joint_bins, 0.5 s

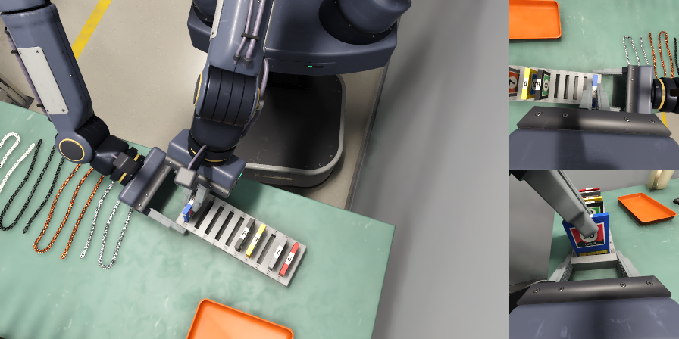R joints 27 48 9 98 59 46 40, 536 -146 819, 33 83 -45, 93 -37 0, 77. L joints 109 -69 120 86 62 38 154, 538 -131 886, 43 -26 -86, -37 -93 9, 7. Torso joints 449. Camera 686 -1 1501, -33 -5 -94, -13 99 -1

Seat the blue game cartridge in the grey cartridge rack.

128 128 128 128 128 128 128 156 124 117 120 117 115 139 144 0 128
